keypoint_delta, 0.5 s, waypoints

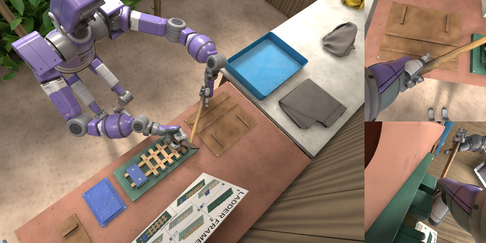R 74 914 301, 59 15 -80, 81 -4 59, 0, tips 17 37 107, 20 53 108, 7 44 66, -10 42 59. L 137 921 573, -72 68 -10, -68 -68 28, 0, tips 64 -97 78, 22 -39 63, 5 -41 52, -12 -40 47. Base. Camera 1770, 7 90 42, 100 -8 0

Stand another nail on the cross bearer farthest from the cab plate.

R500498500495501496507500505t501494500i498511500m500500507r500499506 L500500500499501500499501500t499501501i500499495m500496500r499499500 B500500500
